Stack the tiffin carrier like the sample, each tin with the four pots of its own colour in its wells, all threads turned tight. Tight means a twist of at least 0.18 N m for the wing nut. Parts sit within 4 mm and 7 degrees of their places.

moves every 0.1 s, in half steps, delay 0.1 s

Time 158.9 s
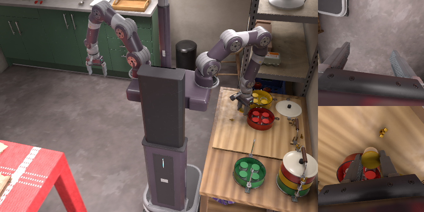C542 R614831593499600499447500585041e619704594 L387790651500600500404500527094e418675630

R586500587502502498500
R584500586e491516539 Le498500500
R582500586502502500500
R580498586502504500500
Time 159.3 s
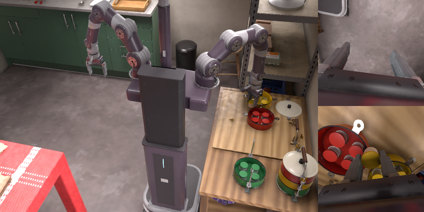C542 R634831614499600500449500586041e618707606 L387790651500600500404500527094e418675630

R582498586
R582500584500502498500
R580500582
R567500571502502498500
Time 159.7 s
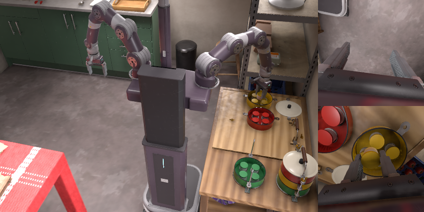C542 R650831630499600499450500587041e619713612 L387790651500600500404500527094e418675630

R550498552
R532498532
R513498513
hold
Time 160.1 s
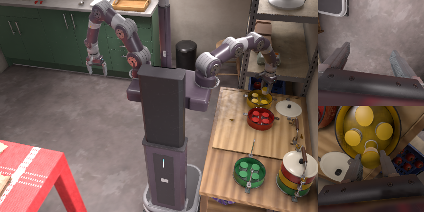C542 R660832640499600500451500587041e620723616 L388790651500600500404500527094e418675630

R500498498
hold
R502512498
R502534498
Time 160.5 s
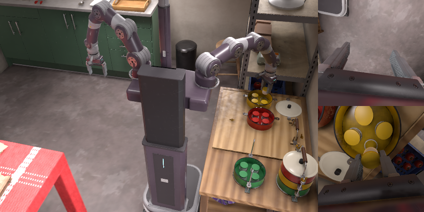C542 R660832640500600500451500587041e620723616 L387790651500600500404500527094e418675630

R502550498
R502554498
R500548498
R498540498
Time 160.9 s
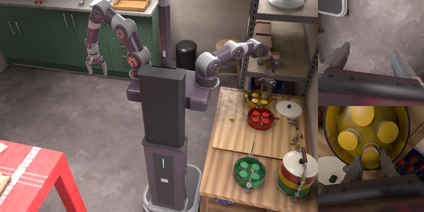C542 R661843640499600500451500587041e620733616 L388790651500600500404500527094e418675630

R498524500
R498510498
hold
hold
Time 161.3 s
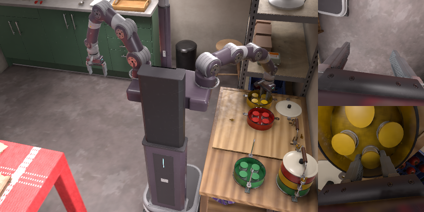C542 R661847640500600500451500587041e620740616 L387790651500600500404500527094e418675630

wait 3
R498498500
hold
R498498498
hold
hold
R500498498500500500510
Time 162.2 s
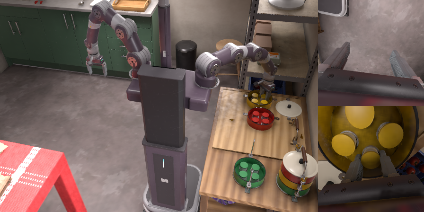C542 R660847640500600500451500587041e620739616 L387790651500600500404500527094e418675630

R500498498500500500508
R498494498
R498472498
R498450500500504500500
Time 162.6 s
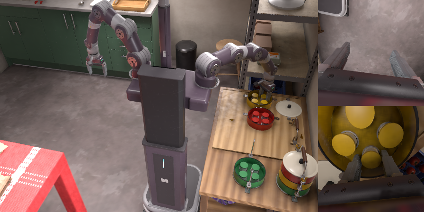C542 R660847640500600500451500587049e620739616 L388790651500600500404499527094e418675630

R497442510500518500500
R493450520500534500475
R490468527500548500500
R488488531500556502500
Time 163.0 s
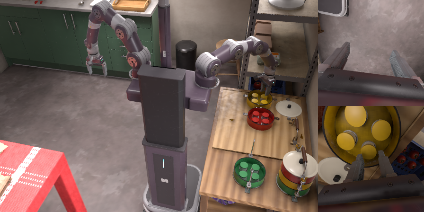C542 R660837642500600500463500593023e619729617 L387790651500600500404499527094e418675630

R488498531502558502500
R488500531502556500500
R488498531500554500500
R490498525500548500500
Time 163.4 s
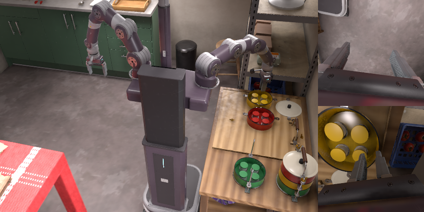C542 R657835650500600500510500599024e616730622 L388790651500600500404499527094e418675630

R493500516502528500500
R498500504
hold
R500498496500500500500
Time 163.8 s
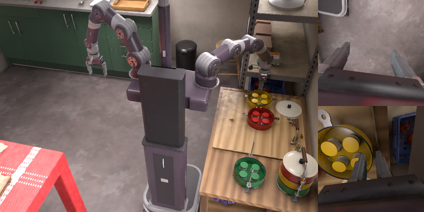C542 R656835654500600500527500596024e615731623 L387790651500600500404500527094e418675630

hold
hold
R500528500
R502558500
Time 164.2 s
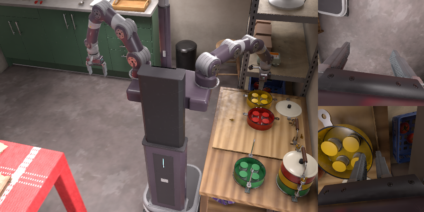C542 R656838654500600500528500596024e615733623 L387790651500600500404500527094e418675630

R502570498
R502562498
R500536498
R500512498
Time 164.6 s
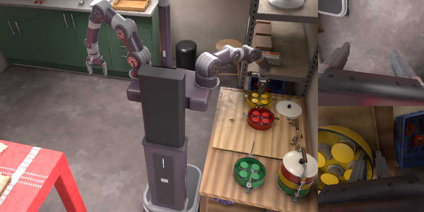C542 R656850654499600500528501596024e614748622 L388790651500600500404499527094e418675630

hold
hold
R498498498500500500476
hold
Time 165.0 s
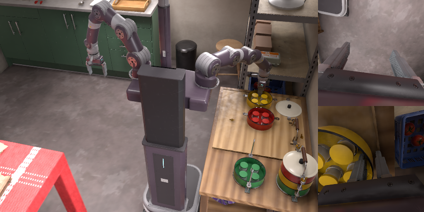C542 R656850654499600500527500596024e614748622 L387790651500600500404500527094e418675630

R500498500
hold
R500494498
R500466498
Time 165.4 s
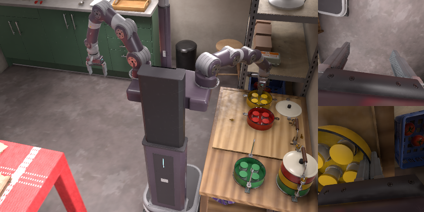C542 R656850654499600500527500596006e614749622 L387790651500600500404500527094e418675630

R500432498
R500400498
R497388490
R492390469498508500500
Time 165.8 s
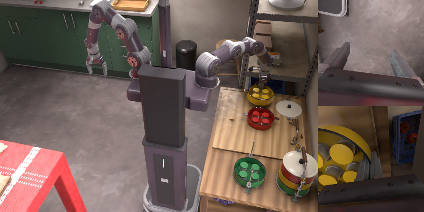C542 R656833653500600501528499596006e616728622 L388790651499600500404499527094e418675630

R488408443498516502500
R482436418498522502500
R479460400498526502500
R476474392498528502500
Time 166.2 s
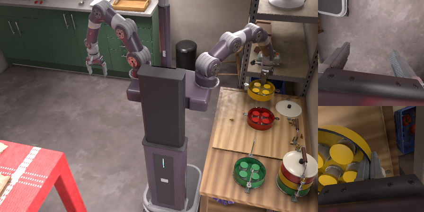C542 R653819641501600501540498592006e615710617 L387790651500600500404499527094e418675630

R476476390496530502500
R476476390496530502500
R476476390498530502500
R474478390498530502500
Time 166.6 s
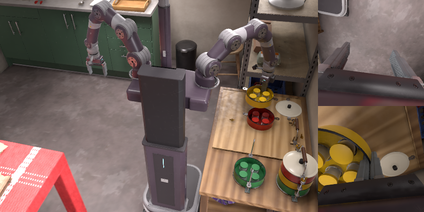C542 R648815618501600501559499581006e616698604 L388790651500600500404499527094e418675630

R474478388498532502500
R476476390496532502500
R476476390496530504500
R474478390498530504500
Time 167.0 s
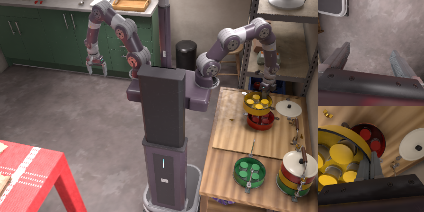C542 R642810592500600501578499563006e615689586 L387790651500600500404499527094e418675630

R474478390498530502500
R476478390498530502500
R476478390498530502500
R474478392498530502500
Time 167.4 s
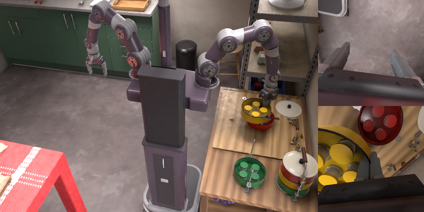C542 R637806568501600501590499544006e611683570 L387790651500600500404499527094e418675630

R474478392498530502500e481480430
R474478390498532502500e481482428 Le498496502
R476476390498532502500
R474478392498530504500
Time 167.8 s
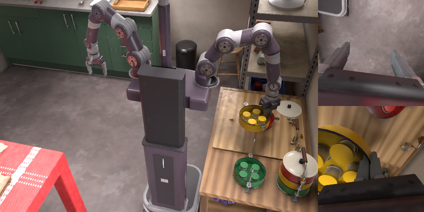C542 R632802548501600501597499526006e608680558 L387790651500600500404499527094e418674630

R474478390498530504500
R476476390498530502500
R476476390498530502500
R474476392498532502500
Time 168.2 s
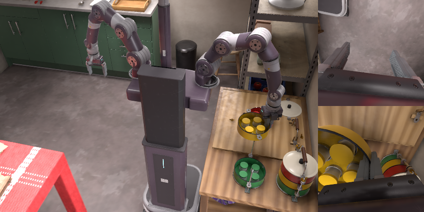C542 R626797522501600501600499501006e599679541 L387790651500600500404499527094e418675630

R474478392498532502500
R476482392498530502500
R478488396498528502500
R483514427498520502500
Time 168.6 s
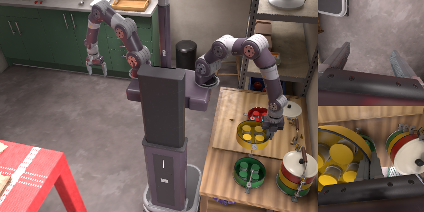C542 R620794500501600501598499479006e593681530 L387790651500600500404500527094e418675630

R491536459498512502500
R497526484
R498506498
hold
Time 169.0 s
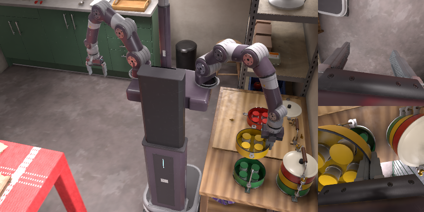C542 R619800494501600500596499474006e593686526 L387790650500600500404499527094e418675630

hold
R500496502500500504500
hold
R505502490502500504500
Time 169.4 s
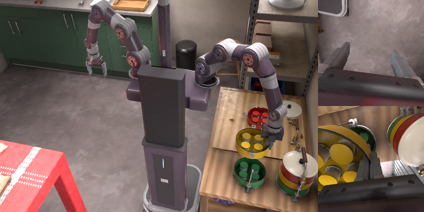C542 R619800494500600500596500474006e594686526 L387790651500600500404500527094e418675630

R510510469502498504500
R513526463502498504500
R510546475
R503556490
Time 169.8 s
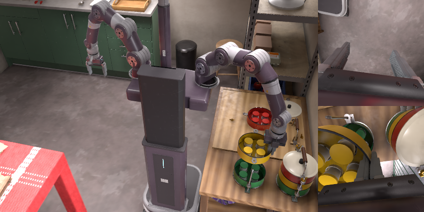C542 R621805488498600501597502475006e595691522 L387790650500600500404500527094e418675630

R500554500
R498538504
hold
hold
